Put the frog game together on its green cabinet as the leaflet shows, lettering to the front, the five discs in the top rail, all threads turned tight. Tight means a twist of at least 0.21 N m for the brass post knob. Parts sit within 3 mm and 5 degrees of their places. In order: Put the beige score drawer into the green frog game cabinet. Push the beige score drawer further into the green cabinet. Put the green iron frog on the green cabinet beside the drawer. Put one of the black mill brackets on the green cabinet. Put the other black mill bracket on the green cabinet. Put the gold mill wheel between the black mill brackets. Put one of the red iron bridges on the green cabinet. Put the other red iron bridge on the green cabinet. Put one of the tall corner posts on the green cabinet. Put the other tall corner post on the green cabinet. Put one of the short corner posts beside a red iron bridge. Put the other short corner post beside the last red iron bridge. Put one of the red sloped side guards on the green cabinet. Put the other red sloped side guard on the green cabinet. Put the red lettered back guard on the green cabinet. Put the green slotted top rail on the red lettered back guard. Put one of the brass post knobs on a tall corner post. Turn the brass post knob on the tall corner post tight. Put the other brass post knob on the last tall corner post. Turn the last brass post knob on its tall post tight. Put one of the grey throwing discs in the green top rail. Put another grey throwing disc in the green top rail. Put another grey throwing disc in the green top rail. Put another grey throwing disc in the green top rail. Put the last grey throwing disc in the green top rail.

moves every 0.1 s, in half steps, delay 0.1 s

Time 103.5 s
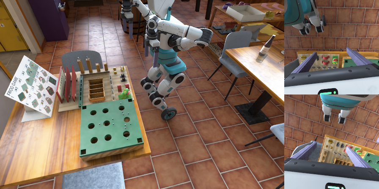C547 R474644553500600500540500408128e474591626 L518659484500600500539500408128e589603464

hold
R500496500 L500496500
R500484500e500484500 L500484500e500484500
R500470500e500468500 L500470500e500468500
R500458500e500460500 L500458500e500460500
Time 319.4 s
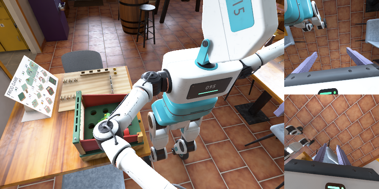C547 R521667263500600500443500418042e473615318 L660630352500600500597500523128e692573419

B500500439
B500500433
R499500502 B500500429
L499500497 B500500425
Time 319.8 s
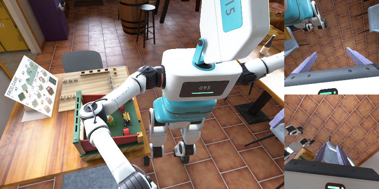C547 R492667276500600500428500431042e455615340 L646630334500600500600500503128e691573393

B500500423
R497500501 B500500421
B500500420
B500500420
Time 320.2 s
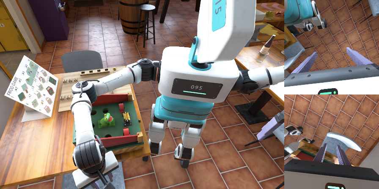C547 R461667299500600500413500451042e441615370 L625630317500600500598500479128e682573364

B500500422
B500500424
B500500426
B500500429
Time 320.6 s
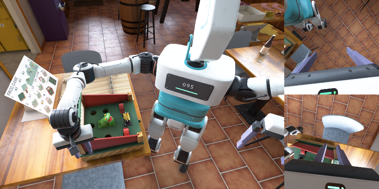C547 R437667327500600500404500473042e435615401 L601630306500600500590500456128e668573338

B500500434
B500500440
R503500499 L502500501 B500500446
B500500452
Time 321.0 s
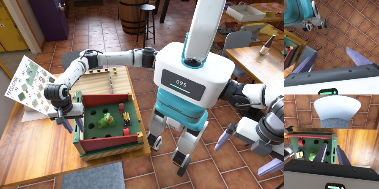C547 R424667354500600500400500492042e436615427 L580630302500600500580500440128e652573320

R501500498 B500500459
B500500467
B500500475
R501498498 L503500499 B500500483
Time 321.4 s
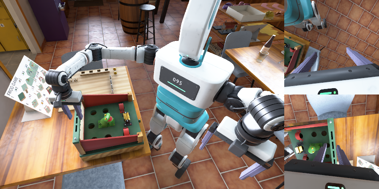C547 R419667369500600500400500503042e438615441 L568630301500600500573500431128e642573311

R502498497 B500500492
R501500498
hold
hold
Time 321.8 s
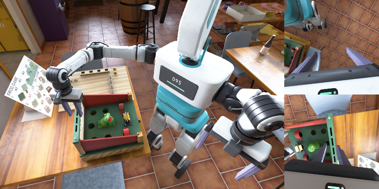C547 R418667371500600500400500504042e439615442 L567630301500600500572500430128e641573310

hold
R502500513500498500500
R506498529
R513496558500496500500
R516496583500492500500
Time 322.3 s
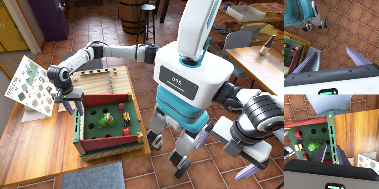C547 R419667376500600500400500503042e439615449 L567630301500600500572500430128e641573310

R520498597500490500500
R521498603501490498500
R520502604501490498500
R519506606501490498500
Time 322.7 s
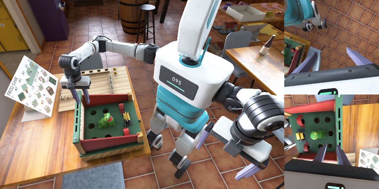C547 R424666398500600499400500495042e443617471 L567630301500600500572500430128e641573310

R519512606501492498500
R518518605501492498500
R516522604501490498500
R517526602501490498503
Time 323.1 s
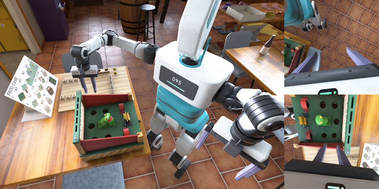C547 R428669421500600499401500488042e456618493 L567630301500600500572500430128e641573310

R515528601503492499500
R515532601503492499500e576502572
R514534600500492500500e582506566
R512534599500492500500
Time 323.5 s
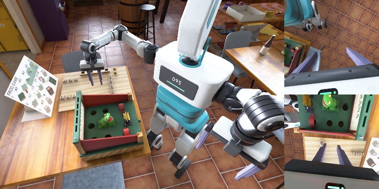C547 R432676444500600500402500481045e474619509 L567630301500600500572500430128e641574310

R514536600501492498500
R515538601501492498500
R514536600502492501500e582502534
R512536599502492501500
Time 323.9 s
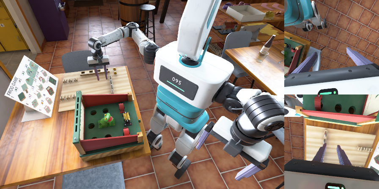C547 R435685467500600500403500475045e492618518 L567630301500600500572500430128e641573310

R511536601500492500500
R513534602500490500500
R512534599502490501500e557502510
R511534601502492501500e547510506
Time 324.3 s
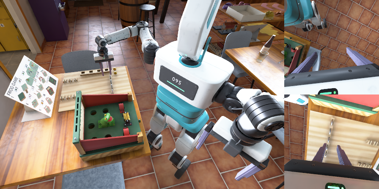C547 R438693489500600499405500469045e507618521 L567630301500600500572500430128e641574310

R511534601502490501500e539508504
R511534601503490499500e530504504
R511536601501490498500e523508500
R510540598500490500500e516514500
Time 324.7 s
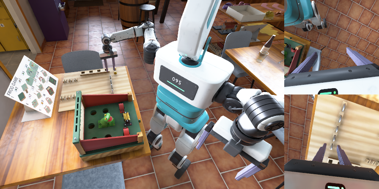C547 R440700512500600500408500462045e514620522 L567630301500600500572500430128e641574310

R510548591502490501500e507518500
R508558581502492501500e498520499
R505562556502494501500e489526498
R503560532e488530497
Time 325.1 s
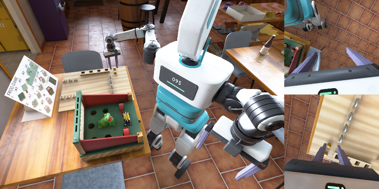C547 R443712531500600499410500456045e514625522 L567630301500600500572500430128e641573310

R499544513
R500528504
R500512500
hold
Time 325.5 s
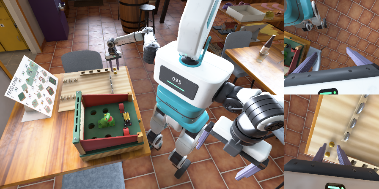C547 R443721534500600500411500455045e513628521 L567630301500600500572500430128e641573310

R499500497
hold
R500500500
hold
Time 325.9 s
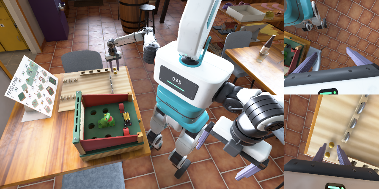C547 R443721534500600500411500455045e513628521 L567630301500600500572500430128e641573310

hold
R500510500
R499520502500498500500
R499526502
R500530500
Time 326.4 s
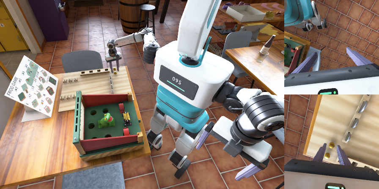C547 R443725534500600500411500454045e511630521 L567630301500600500572500430128e641573310

R500526500
R500516500
R500508500
hold
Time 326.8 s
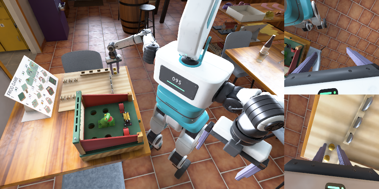C547 R443729534500600500411500454045e510631521 L567630301500600500572500430128e641573310

hold
R500500500500500500460
R502500501500500500460
R502500501500500500460
R500500500500500500460
R500500500500500500490
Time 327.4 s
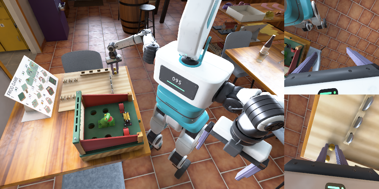C547 R443729534500600500411500454027e510631521 L567630301500600500572500430128e641573310

R500500500500500500490
R500500500500500500490
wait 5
R498486499
R499468495e512490503
R499448474500494500500e519480504
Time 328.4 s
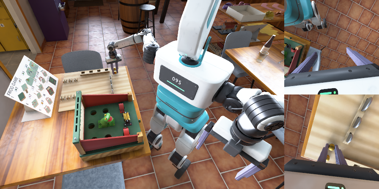C547 R443726533500600500411500454027e511630521 L567630301500600500572500430128e641573310

R498432452500486500500e516468505
R495430432500480500500e510468503
R494438418498476499500
R493446408498472499500
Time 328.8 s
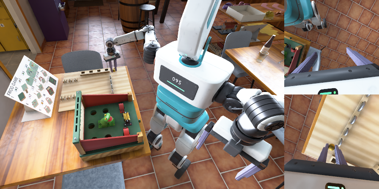C547 R442711519500600501419500442027e514623522 L567630301500600500572500430128e641573310

R493452404498472499500
R493454404498472499500e479488500
R493456401498472499500e475496499
R493458401498472499500e463498497
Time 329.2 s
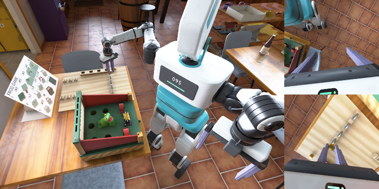C547 R440700498500600500433500426027e510620522 L567630301500600500572500430128e641574310

R493460401498472499500e454496496
R491462400498472499500e446498494
R491462400500472500500e437500489
R491462400500472500500
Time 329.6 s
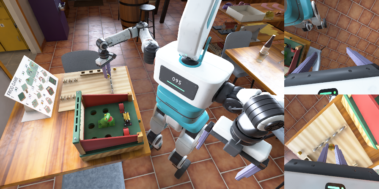C547 R438692475500600501451500413027e498619520 L567630301500600500572500430128e641573310

R491462400498472499500
R491464400498472499500
R491464400500472500500
R490464402500472500500
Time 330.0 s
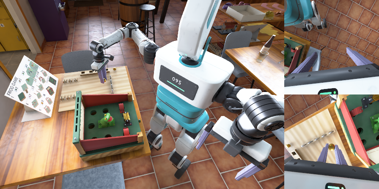C547 R436683453500600501471501404027e480618513 L567630301500600500572500430128e641573310

R491464400498472499500
R489466399498472499500
R489466399499470502500
R489466399499470502500
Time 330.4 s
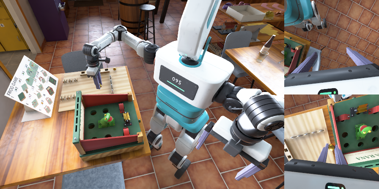C547 R433675430500600501493501400027e461618499 L567630301500600500572500430128e641573310

R489468399498472499500
R489470399498472499500
R490470397499470502500e447488407
R490472397499470502500e455482402
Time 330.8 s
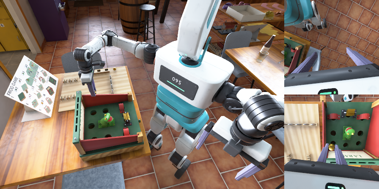C547 R431668408500600501516500401027e447617479 L567630301500600500572500430128e641573310

R488474396499470502500
R488478396497470501500
R489480395497468501500
R489484395499468502500
